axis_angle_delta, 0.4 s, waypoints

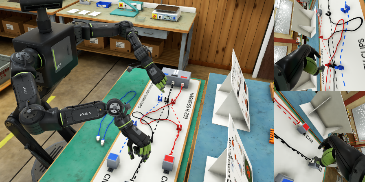R 637 -354 128, 5 -32 -94, 100 3 4, 19, tips 16 23 124, 15 71 125, 6 43 74, -10 41 66, -21 39 60. L 597 162 121, 43 30 -85, -58 82 0, 19, tips 15 -23 124, 15 -70 125, 7 -44 74, -10 -41 66, -21 -39 60. Base. Camera 831 -978 884, -26 79 -56, 95 33 2

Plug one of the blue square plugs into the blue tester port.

right position: 0.0 0.1 0.1; rotation: 0.90 -0.22 -0.39 0.3; gripper: 1.9; thumb: 0.0 -0.1 0.0; index: 0.0 0.0 0.0; middle: 0.0 0.0 0.0; ring: 0.0 0.0 0.0; little: 0.0 0.0 0.0
left position: -5.0 -9.7 -0.7; rotation: 0.00 0.01 -1.00 32.2; gripper: 1.8; thumb: 0.0 0.0 0.0; index: 0.0 0.0 0.0; middle: 0.0 0.0 0.0; ring: 0.0 0.0 0.0; little: 0.1 0.0 -0.1
base: 0.0 0.0 0.0
